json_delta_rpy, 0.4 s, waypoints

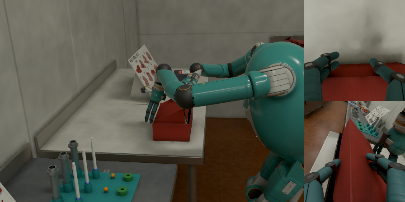R 440 -58 929, 22 87 -43, 91 -2 42, 60, tips 0 -39 146, 12 33 146, -12 41 147. L 585 12 873, 29 1 -96, -7 -100 -4, 68, tips 0 43 145, 12 -42 147, -12 -42 146. Base. Camera 261 1567 1548, 19 -92 -35, -98 -18 -5

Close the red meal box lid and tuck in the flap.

{"right": {"position": {"x": -0.6, "y": 0.9, "z": -2.8}, "rotation": {"roll": 0.4, "pitch": 4.7, "yaw": -1.7}, "grip": 0.36, "thumb": {"thumb_x": 0.0, "thumb_y": 2.4, "thumb_z": -0.1}, "index": {"index_x": 0.0, "index_y": 1.0, "index_z": 1.0}, "middle": {"middle_x": 0.0, "middle_y": -5.0, "middle_z": -0.1}}, "left": {"position": {"x": 0.7, "y": 0.1, "z": -0.3}, "thumb": {"thumb_x": 0.0, "thumb_y": -0.4, "thumb_z": 0.0}, "index": {"index_x": 0.0, "index_y": -0.3, "index_z": 0.0}, "middle": {"middle_x": 0.0, "middle_y": 0.3, "middle_z": 0.0}}, "base": {"forward": 0.1, "left": 0.0, "turn_left": 0.0}}
